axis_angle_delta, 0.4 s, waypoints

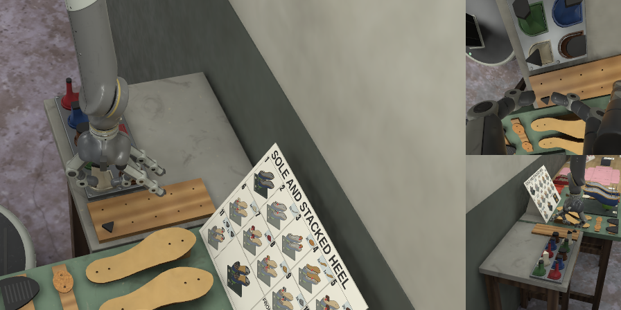R 488 -247 92, 0 0 -100, 99 -12 0, 26, tips 0 -26 158, 30 125 157, 0 24 160, -30 125 157. Base. Camera 401 -1342 1437, 22 64 -74, 97 -20 12

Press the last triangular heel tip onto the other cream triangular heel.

position: 0.4 -3.4 -1.6; rotation: 0.01 -0.01 1.00 24.6; gripper: 2.6; thumb: 0.0 0.0 0.0; index: 0.0 0.0 0.0; middle: 0.0 0.0 0.0; ring: 0.0 0.0 0.0
base: 0.0 0.0 0.0
